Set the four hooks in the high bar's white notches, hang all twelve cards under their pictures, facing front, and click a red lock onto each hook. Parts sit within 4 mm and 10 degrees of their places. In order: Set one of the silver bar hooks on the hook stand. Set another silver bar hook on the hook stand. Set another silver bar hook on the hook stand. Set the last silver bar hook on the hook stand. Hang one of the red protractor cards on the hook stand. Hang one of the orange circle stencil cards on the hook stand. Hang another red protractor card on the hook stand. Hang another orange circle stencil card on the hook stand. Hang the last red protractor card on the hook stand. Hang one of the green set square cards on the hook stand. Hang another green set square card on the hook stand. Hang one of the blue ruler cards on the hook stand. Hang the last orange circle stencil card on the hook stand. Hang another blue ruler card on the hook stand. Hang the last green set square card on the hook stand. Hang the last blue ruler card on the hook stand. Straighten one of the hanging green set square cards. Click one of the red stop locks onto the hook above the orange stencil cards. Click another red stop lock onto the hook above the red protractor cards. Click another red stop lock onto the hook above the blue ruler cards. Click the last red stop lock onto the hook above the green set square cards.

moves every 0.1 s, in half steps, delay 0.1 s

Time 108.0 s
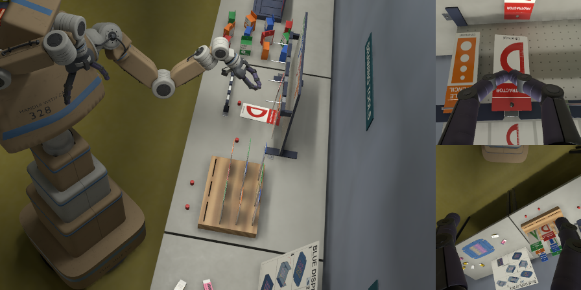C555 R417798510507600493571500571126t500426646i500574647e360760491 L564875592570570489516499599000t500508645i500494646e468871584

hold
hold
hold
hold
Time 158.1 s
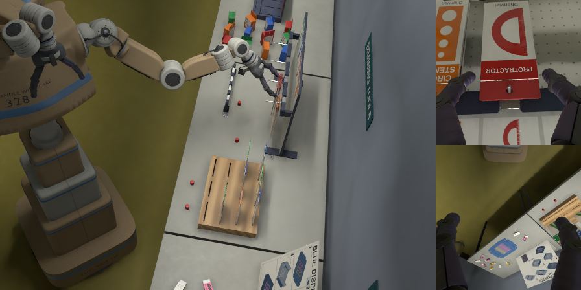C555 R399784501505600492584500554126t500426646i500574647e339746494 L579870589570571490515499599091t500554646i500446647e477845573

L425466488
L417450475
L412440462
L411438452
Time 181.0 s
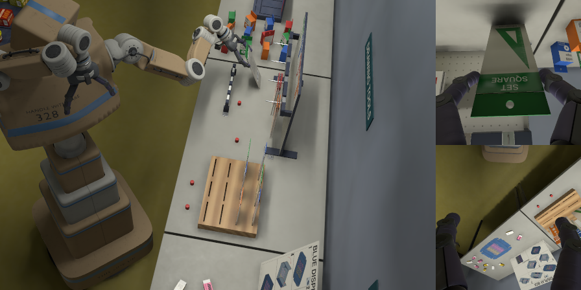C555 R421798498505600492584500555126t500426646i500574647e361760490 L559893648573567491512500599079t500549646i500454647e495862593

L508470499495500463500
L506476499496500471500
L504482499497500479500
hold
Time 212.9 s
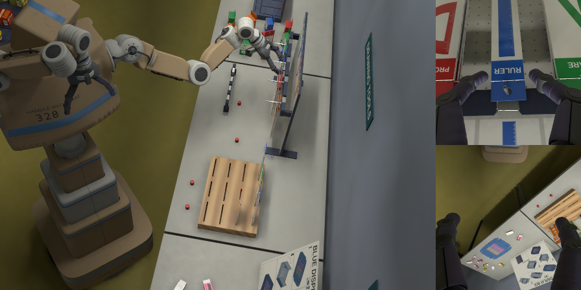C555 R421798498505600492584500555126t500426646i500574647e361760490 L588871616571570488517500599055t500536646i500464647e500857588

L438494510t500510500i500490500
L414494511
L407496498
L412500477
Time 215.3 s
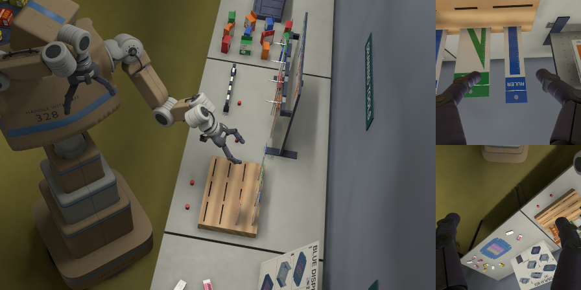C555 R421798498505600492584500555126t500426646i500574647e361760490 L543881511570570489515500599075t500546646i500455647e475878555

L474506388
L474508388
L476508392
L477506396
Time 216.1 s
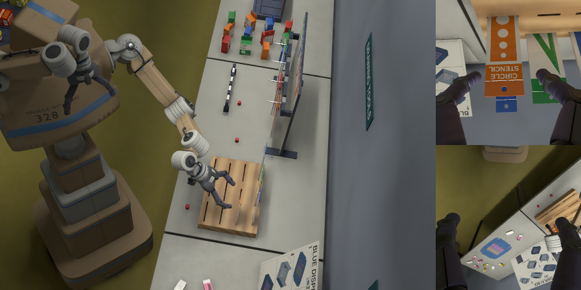C555 R421798497505600492584500555126t500426646i500574647e361760491 L535885470570570489516499599075t500546646i500455647e487856538

hold
hold
hold
hold
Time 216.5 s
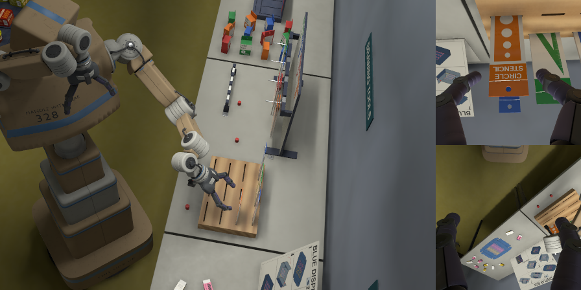C555 R421798498505600492584500555126t500426646i500574647e361760491 L535886469570570489516500599075t500546646i500455647e487855537

L504498499
L514502498
L527504497
L533506496
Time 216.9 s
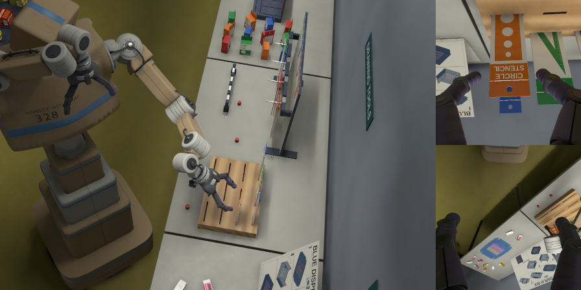C555 R421798498505600492584500555126t500426646i500574647e361760491 L536886468570570489516500599075t500546646i500455647e488853537

L529504496
L518500498
L508498501
hold
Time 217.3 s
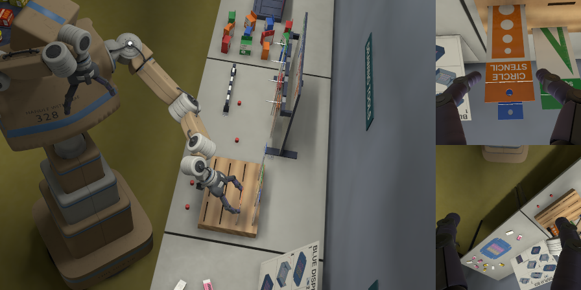C555 R421798498505600492584500555126t500426646i500574647e361760491 L543888467570571489516500599075t500546646i500455647e491849537

hold
Lt500495500i500505500
hold
Lt500495500i500505500
Lt500495500i500505500
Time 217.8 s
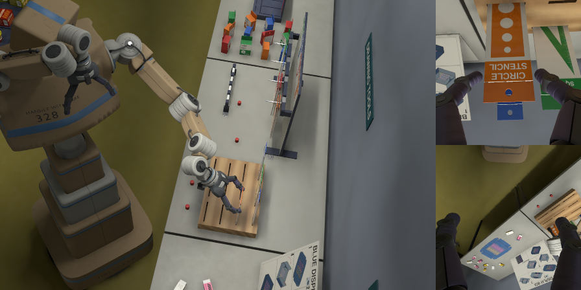C555 R421798498505600492584500555126t500426646i500574647e361760491 L543888467570570489516500599069t500543646i500458647e491849537

Lt500495500i500505500
Lt500499500i500501500
Lt500497500i500506500
Lt500493499i500512498
Lt500490499i500517498
Li500515498
Lt500488498i500516497
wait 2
L496484501i500516498
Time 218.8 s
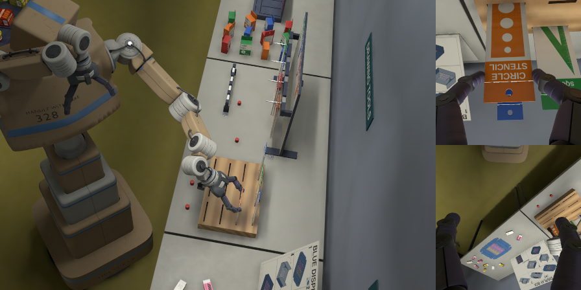C555 R421798498505600492584500555126t500426646i500574647e361760491 L543888467570570489516500599061t500539646i500462646e491849537

L496472501
L496452501
L496440503
L497432508
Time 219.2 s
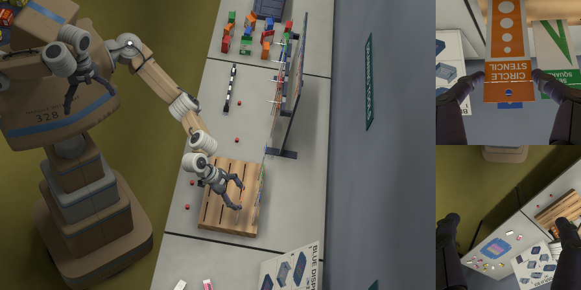C555 R421798498505600492584500555126t500426646i500574647e361760491 L543882467570570488516500599061t500539646i500461647e491848536

L498436516
L503446543
L507458571
L513470599
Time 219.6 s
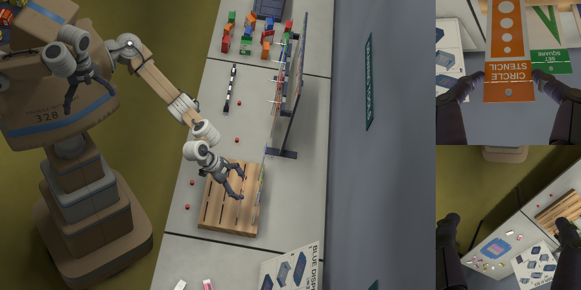C555 R421798497505600492584500555126t500426646i500574647e361760491 L544870473570571488516500599061t500539646i500461647e490848535

L516476613
L517480617e474564533
L517482621e476556533
L517488621
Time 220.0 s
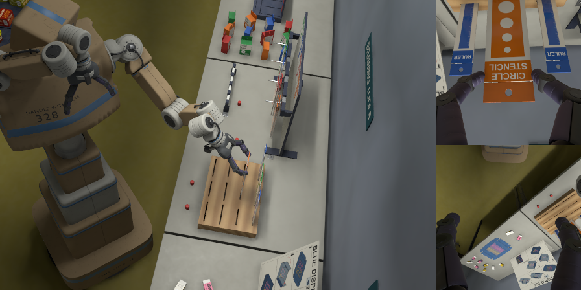C555 R421798498505600492584500555126t500426646i500574647e361760491 L548866495570571488517501599061t500539646i500461647e484862540

L517496619
L517506617
L515514617
L515516617502498498500
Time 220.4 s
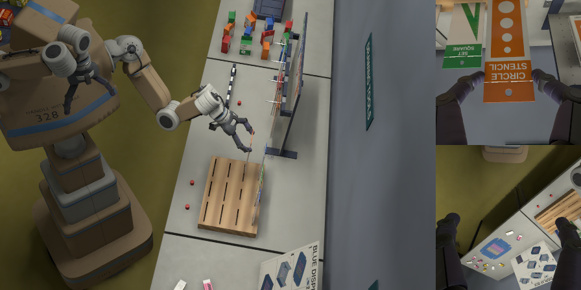C555 R421798498505600492584500555126t500426646i500574647e361760490 L552867520570571488517501599061t500539646i500461647e478871545

L515516615
L517514615e495508507
L517514617e500500502
L517514615e510494501
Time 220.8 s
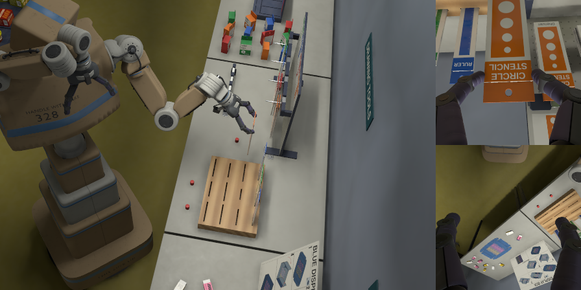C555 R421798498505600492584500555126t500426646i500574647e361760490 L556871543570571488516500599061t500539646i500461647e475875547

L516512607e518490504
L513508586
L506502559
L502498531
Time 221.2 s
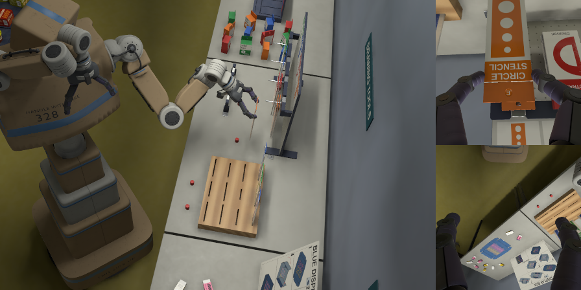C555 R421798498505600492584500555126t500426646i500574647e361760490 L559875563570571488516500599061t500539646i500461647e477872546

L498496512
hold
hold
hold
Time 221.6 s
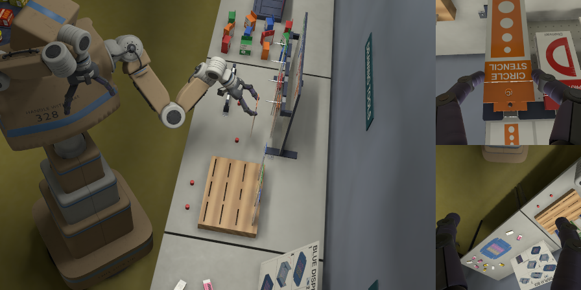C555 R421798498505600492584500555126t500426646i500574647e361760490 L560875565570570489516500599061t500539646i500461647e478872546

L502486500
L510476501
L520472499
L527478497
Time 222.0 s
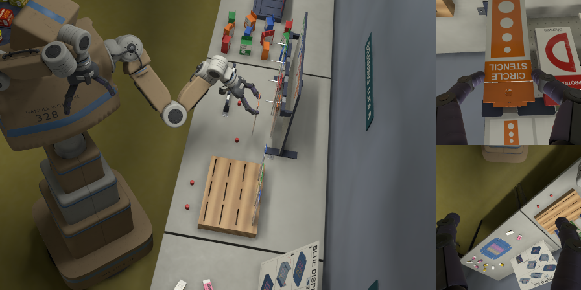C555 R421798498505600492584500555126t500426646i500574647e361760490 L562873565570570489516500599061t500539646i500461647e480871547

L535484496
L539490495
L543494494
L545494492
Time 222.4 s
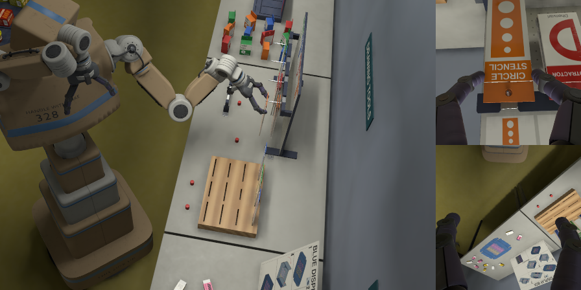C555 R421798498505600492584500555126t500426646i500574647e361760490 L570871564570571489516499599061t500539646i500461647e485870554

L535494494
L521496497
hold
L498496500
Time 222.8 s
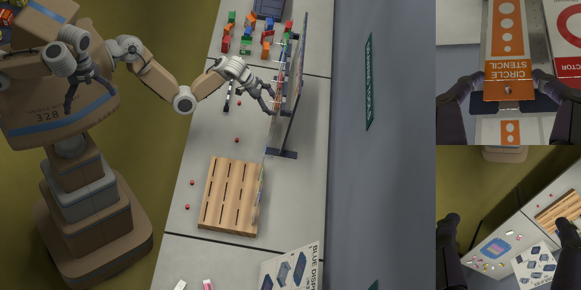C555 R421798498505600492584500555126t500426646i500574647e361760490 L577871563570571489516499599061t500539646i500461647e489869563

hold
hold
hold
hold
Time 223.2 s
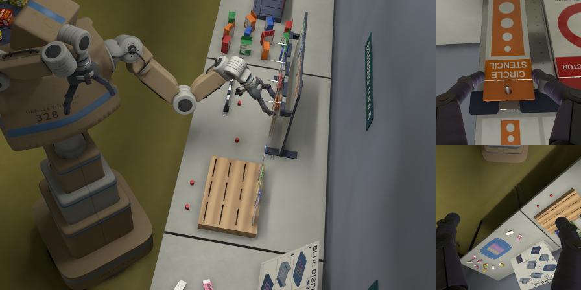C555 R421798498505600492584500555126t500426646i500574647e361760490 L577871563570570489516500599061t500539646i500461647e489869563

Lt500491499i500513498
Lt500497500i500505500
Lt500501500i500499500
Lt500503500i500497500
